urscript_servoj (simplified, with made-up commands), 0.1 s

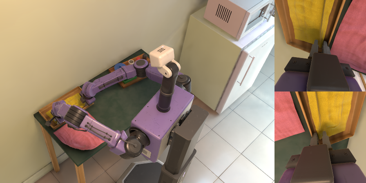R joints 77 10 88 74 -90 -95 18, 578 8 26, 29 -6 -96, 94 -19 30, 18. L joints 119 17 20 85 -42 -31 -58, 619 215 25, 29 -6 -95, -94 18 -30, 18. Torso joints 706. Base. Camera -311 875 1672, 32 -54 -78, -81 -58 7
right: servoj([1.3371, 0.1708, 1.5435, 1.2919, -1.5728, -1.6607, 0.3104])
right: rq_move(205)
left: servoj([2.0725, 0.2920, 0.3556, 1.4773, -0.7259, -0.5430, -1.0166])
left: rq_move(207)
set_torso([0.706])
set_base([0.000, 0.000, 0.0000])

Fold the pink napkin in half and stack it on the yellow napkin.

right: servoj([1.3417, 0.1728, 1.5446, 1.2955, -1.5670, -1.6649, 0.3118])
left: servoj([2.0754, 0.2946, 0.3583, 1.4774, -0.7223, -0.5492, -1.0181])
set_base([0.000, 0.000, 0.0001])
